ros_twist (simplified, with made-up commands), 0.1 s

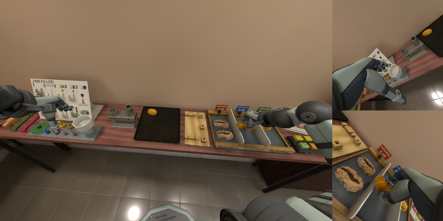R 401 -483 97, 1 1 -100, 95 -31 1, 20, tips 13 22 104, 17 55 105, 3 54 105, -11 49 102. L 458 249 280, 0 1 -100, -100 0 0, 81, tips 13 10 103, 18 -89 104, 3 -89 105, -11 -90 102. Base. Camera 132 -20 581, 68 -16 -71, -23 -97 0

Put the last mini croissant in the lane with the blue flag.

right_twist: {linear: {x: -0.043, y: -0.105, z: -0.095}, angular: {x: 0.00, y: 0.00, z: 0.00}}
right_gripper: {position: 0.017}
right_thumb: {thumb_x: 0.000, thumb_y: 0.000, thumb_z: 0.000}
right_index: {index_x: 0.000, index_y: 0.000, index_z: 0.000}
right_middle: {middle_x: 0.000, middle_y: 0.000, middle_z: 0.000}
right_ring: {ring_x: 0.000, ring_y: 0.000, ring_z: 0.000}
left_twist: {linear: {x: 0.000, y: 0.000, z: 0.000}, angular: {x: 0.00, y: 0.00, z: 0.00}}
left_gripper: {position: 0.081}
left_thumb: {thumb_x: 0.000, thumb_y: 0.000, thumb_z: 0.000}
left_index: {index_x: 0.000, index_y: 0.000, index_z: 0.000}
left_middle: {middle_x: 0.000, middle_y: 0.000, middle_z: 0.000}
left_ring: {ring_x: 0.000, ring_y: 0.000, ring_z: 0.000}
cmd_vel: {linear: {x: 0.000, y: 0.000}, angular: {z: 0.00}}
